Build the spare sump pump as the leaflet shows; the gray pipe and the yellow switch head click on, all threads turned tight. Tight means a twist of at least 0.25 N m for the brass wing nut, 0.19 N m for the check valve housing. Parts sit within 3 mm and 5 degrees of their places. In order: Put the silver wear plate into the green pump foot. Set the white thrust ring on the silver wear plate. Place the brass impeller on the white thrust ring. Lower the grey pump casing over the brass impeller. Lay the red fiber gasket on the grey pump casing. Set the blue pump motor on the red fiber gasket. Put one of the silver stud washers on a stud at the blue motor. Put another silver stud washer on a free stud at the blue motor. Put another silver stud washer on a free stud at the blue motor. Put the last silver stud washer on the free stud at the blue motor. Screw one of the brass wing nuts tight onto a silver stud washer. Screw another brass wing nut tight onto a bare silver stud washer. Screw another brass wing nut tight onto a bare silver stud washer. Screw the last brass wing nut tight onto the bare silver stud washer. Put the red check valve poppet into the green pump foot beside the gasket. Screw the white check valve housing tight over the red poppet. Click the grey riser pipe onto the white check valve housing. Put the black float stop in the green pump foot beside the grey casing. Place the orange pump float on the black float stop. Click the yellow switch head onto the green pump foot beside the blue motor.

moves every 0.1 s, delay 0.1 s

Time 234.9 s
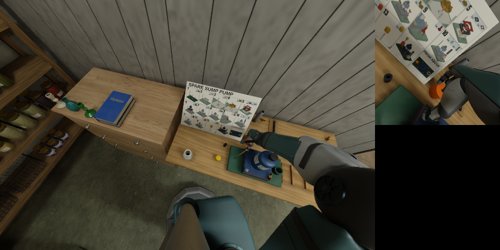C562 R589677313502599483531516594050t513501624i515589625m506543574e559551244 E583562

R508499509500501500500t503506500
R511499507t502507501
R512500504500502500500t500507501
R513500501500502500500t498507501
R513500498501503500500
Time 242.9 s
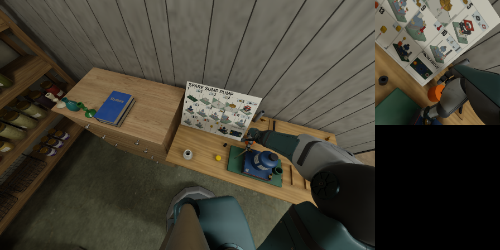C562 R591678315502599483531515594048t519503624i515589625m506543574e560553246 E583562

R512500502500502500500t499505500
R512500499500502500500
R512500496500502500500t497503500
R510500493500503500500
R508500491
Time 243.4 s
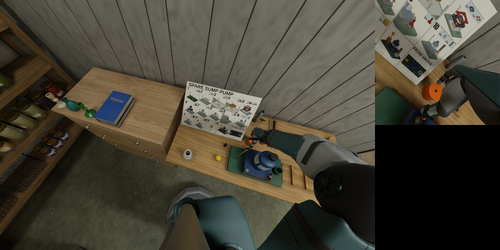C562 R597678315501599483535516592044t521507624i515589625m506543574e563554246 E583562

R505500489500502500500t496499500
R502501488t495498500
R499501488t495497500
R496501488t495495500
R493500489
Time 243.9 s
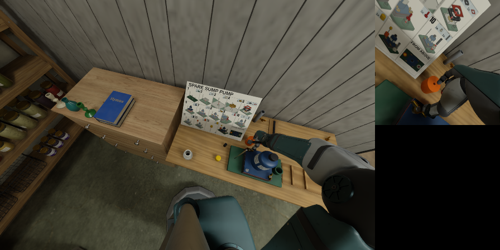C562 R598678310501599483538515591041t518510624i515589625m506543574e564552243 E583562

R490500491500499500500t498493500
R488500494500498500500t500493500
R487501497500498500500t501493500
R486501500500497500500t503493500
R486501503
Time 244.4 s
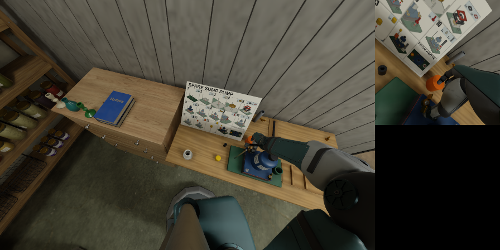C562 R593678308501599483536515592046t513505625i515589625m506543574e562550242 E583562

R488501505500497500500t505496499
R490500508
R493500510500498500500t506500500
R496500511t506503500
R499500511499499500500t506504501
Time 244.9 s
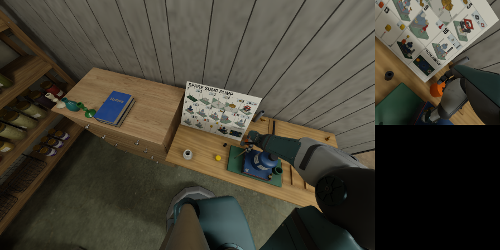C562 R589678311502599484531515594053t512499623i515589625m506543574e560551244 E583562

R502500510t506506501
R505499510t506507501
R506499508501501500500t505510501
R506499506t504511501
R506500505500501500500t503513501
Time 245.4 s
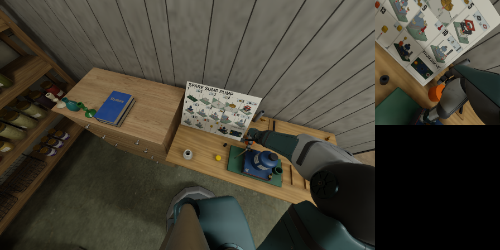C562 R590678315502599483531515594054t517497624i515589625m506543574e560553246 E583562

R505500504500501500500t502514501
Rt500516500
Rt499517500
Rt498518500
Rt498518500
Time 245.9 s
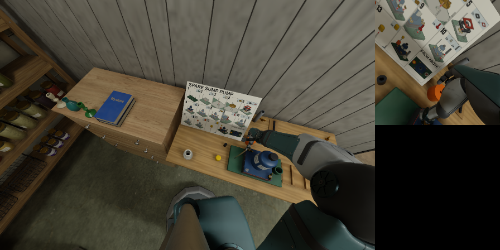C562 R591678315502599483532516594052t519499624i515589625m506543574e561553247 E583562

Rt497518500
R498499501t497519500
R495499497
R494495496500499500500t497518500
R495491496t498515500
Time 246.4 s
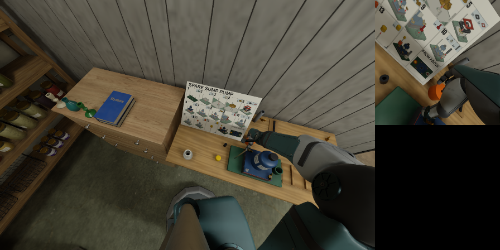C562 R590678314502599483532515594044t517507624i515589625m506543574e560552245 E583562

R497488497t498511500
R499486499t497506500
R500490500t497502500
Rt498496500
Rt500489500
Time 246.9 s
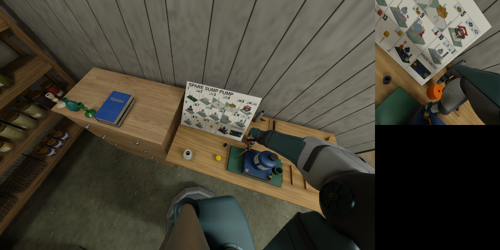C562 R589673312502599483531515594034t515517625i515589625m506543574e558549242 E583562

Rt500489500
Rt500492500
hold
hold
R499500500
hold
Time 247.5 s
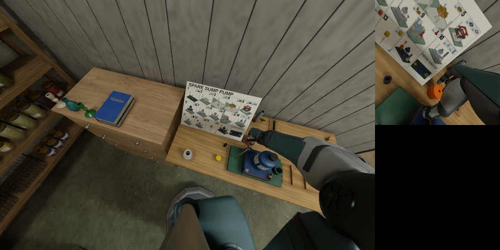C562 R589673312502599483531516594046t515505625i515589625m506543574e558549242 E583562

hold
hold
R502492501501501500500t500509500i500489500
R505485504501502500500t500510500i500487500
R512484511503506501500t500509500i500488500
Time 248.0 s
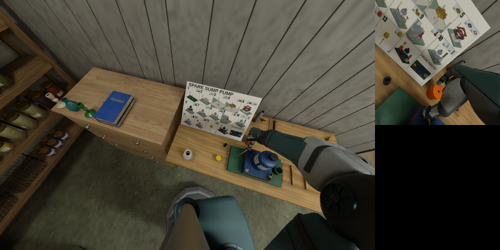C562 R589671313502599484532515594039t515509625i515583625m506543574e558548241 E583562

R519490518505510502500t500509500i500488500
R527496524507514503500t500509500i500495500
R532498528509516504500t500509500i500495500
R535499530510516504500t501503499i501493499
R535500531510516504500t502516496i503479495m500501498
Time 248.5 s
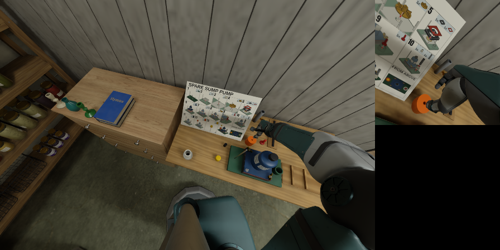C562 R601667325494600495551507586019t515522625i515571625m506543574e562551243 E583562

R536501531511516504500t501508498i501493498m500501500
R536501531511516504500t501520495i501486495m500500498
R536501530511515504500t499494502i498511503m500500502
R536503530511515504500
R536510531512514505500
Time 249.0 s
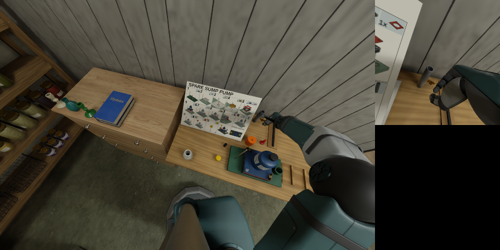C562 R619667342487598516572498569003t516534623i516561624m506543573e570562250 E583562

R536517531512514505500
R533526528511512504500
R528530524510510503500
R520528517508507503500
R512521510505505502500
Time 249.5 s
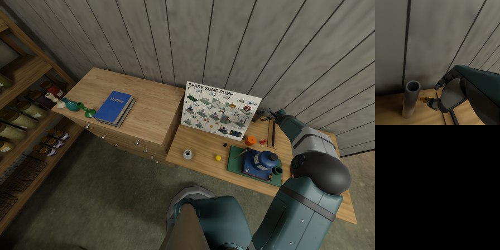C562 R635678357485592536585494552015t515526624i515568625m506544575e578582258 E583562

R506511504
hold
hold
R500500499
R500501499
R499508502
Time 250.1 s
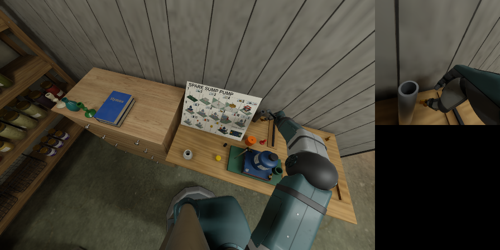C562 R637682359485591539587493549015t515525624i515568625m506544575e580589260 E583562

R497515505500499500500
R496521505
R497522504
R498521502
R500517501
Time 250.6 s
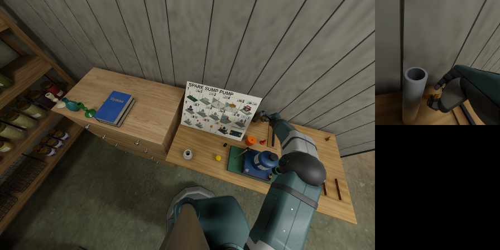C562 R636691361485591539587494550015t515525624i515568625m506544575e581596262 E583562

R500511500
hold
hold
Rt499505500i500495500
hold
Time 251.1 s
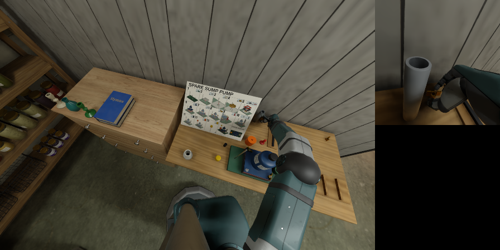C562 R636694361485591539587493550015t516526624i515568625m506544575e581599263 E583562

Rt499505500i500495500
Rt499505500i500494500
Rt499505500i500495500
Rt499505500i500494500
hold
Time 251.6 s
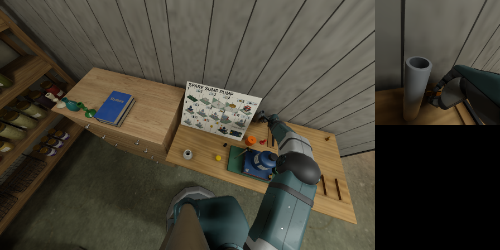C562 R636694361485591539587493550005t516532625i516560626m506544575e581599263 E583562

Rt499507498i501494498m500500499
Rt500513495i502489495m500500497
Rt501517494i503485494
Rm500500497
Rt500516495m500500497
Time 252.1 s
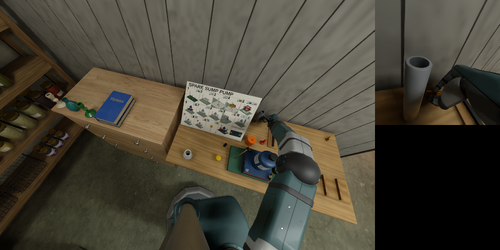C562 R636695361485591539587493550002t516533624i516558625m506544572e581599263 E583562

Ri502485494m500500497
Rm500500497
hold
R500500499m500500497
R500496499
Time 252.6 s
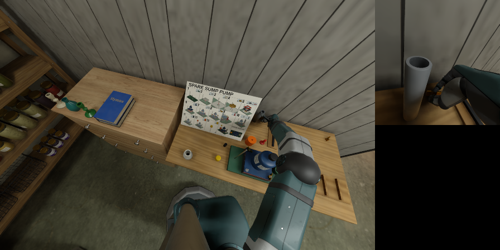C562 R636695361485591539587493550002t516533624i516558625m506544568e581599263 E583562

R500490499t500513496i502487496m500500497
R500482500t500509498i501492498m500500497
R500476500t501507498i501493498
R500468500m500501498
R500461500
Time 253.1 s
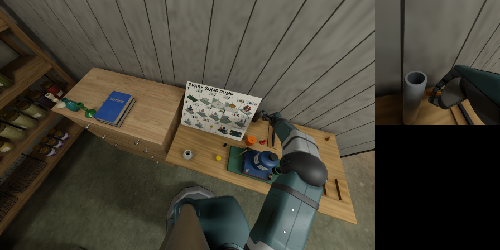C562 R635687361485591539587493550003t516533625i516558626m506544564e580594262 E583562

R500459500
R500462500
R500472500
R500480500
R500490500
